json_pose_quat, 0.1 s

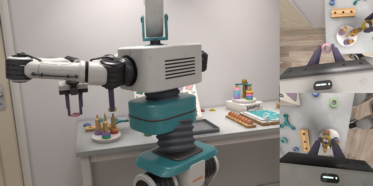R 443 -9 161, 0 0 -100, -81 59 0, 45. L 445 208 185, 32 -13 -94, -37 -93 0, 44. Base. Camera -773 776 509, 76 -62 -19, -63 -77 -5
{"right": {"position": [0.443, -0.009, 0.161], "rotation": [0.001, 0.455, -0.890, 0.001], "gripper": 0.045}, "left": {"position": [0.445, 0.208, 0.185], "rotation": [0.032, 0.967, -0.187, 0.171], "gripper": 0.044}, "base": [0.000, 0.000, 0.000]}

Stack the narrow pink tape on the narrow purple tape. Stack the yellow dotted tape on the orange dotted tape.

{"right": {"position": [0.442, -0.009, 0.151], "gripper": 0.030}, "left": {"gripper": 0.030}}
